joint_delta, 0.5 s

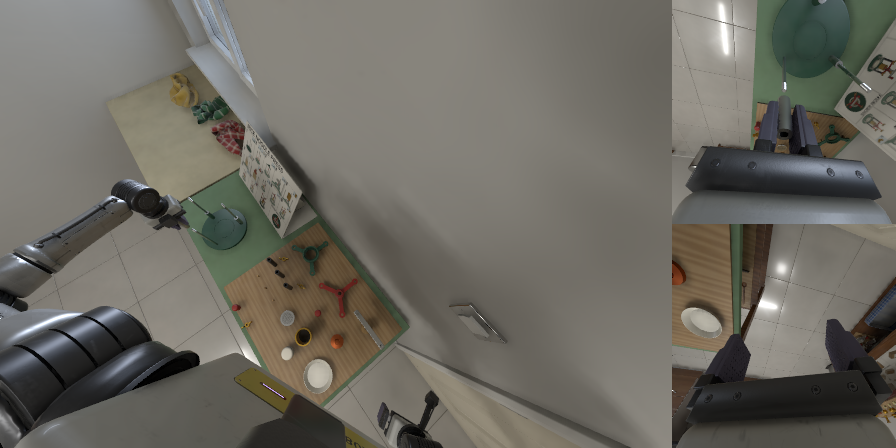R joints -58 15 -6 137 3 -78 15, 50 -250 203, 0 0 -100, 0 -100 0, 94. L joints -50 61 29 101 66 -71 62, 227 620 273, 0 0 -100, 92 -40 0, 17. Torso joints 616. Base. Head 27 68. Camera 211 26 960, 33 17 -93, 46 -89 0

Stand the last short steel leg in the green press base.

L553500421453489534491498
